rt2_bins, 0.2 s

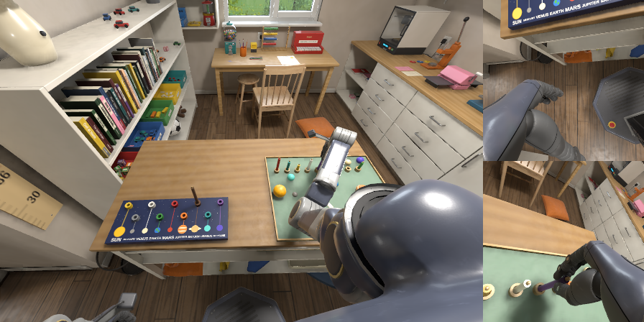R 448 -638 116, 0 0 -100, 58 -81 0, 4, tips 15 38 125, 24 54 126, 6 59 126, -10 40 64, -22 39 57. L 187 213 136, -52 -9 -85, -84 -14 53, 96, tips 15 12 123, 21 -106 124, 4 -106 125, -13 -107 122, -28 -104 102. Base. Head -26 48. Camera 103 -37 729, 60 -30 -74, -45 -90 0

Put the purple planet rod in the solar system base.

0 128 128 149 128 128 128 255 128 128 128 128 128 128 128 127 128 128 128 127 129 128 127 128 128 128 128 128 128 0 128 128 128 128 128 128 128 128 128 128 128 128 128 128 128 128 128 128 128 128
